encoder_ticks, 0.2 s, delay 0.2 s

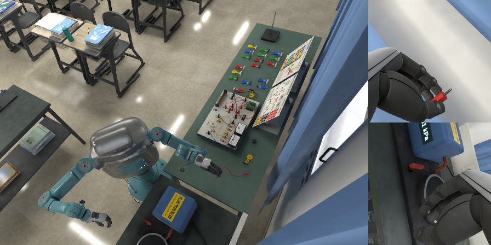R joints 68 71 -35 129 90 -72 -24, 465 -252 178, 33 -12 -94, 34 94 0, 18, tips 15 30 124, 24 63 126, 6 63 126. L joints 69 41 -5 126 -3 -98 27, 552 449 417, 66 48 -58, -46 -36 -81, 8, tips 15 -34 124, 24 -57 126, 7 -58 126. Torso joints 201. Base. Camera 929 247 1607, -53 12 -84, 40 91 -12
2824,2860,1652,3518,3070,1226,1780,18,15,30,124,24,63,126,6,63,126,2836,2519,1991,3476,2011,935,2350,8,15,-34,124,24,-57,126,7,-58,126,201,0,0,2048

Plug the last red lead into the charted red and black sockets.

2797,2819,1657,3479,3052,1199,1763,18,14,30,125,23,63,126,6,63,126,2814,2477,1993,3437,1978,965,2322,0,16,-45,121,23,-51,124,6,-53,124,245,0,0,2048
